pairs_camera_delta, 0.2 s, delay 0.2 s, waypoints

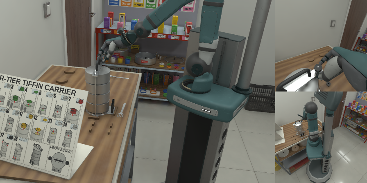R -168 -154 1345, -58 81 3, -53 -41 74, 14, tips 11 26 124, 16 67 126, 7 43 68. Base. Camera 1620, 6 -89 -45

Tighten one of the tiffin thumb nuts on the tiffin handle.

position x=-3 y=-1 z=+0 rotation rx=+16.2 ry=-9.4 rz=-22.6 grip=+4 thumb thumb_x=+2 thumb_y=-3 thumb_z=+0 index index_x=+0 index_y=+2 index_z=+0 middle middle_x=+0 middle_y=+0 middle_z=+4 | base forward=+0 left=+0 turn_left=+0.0
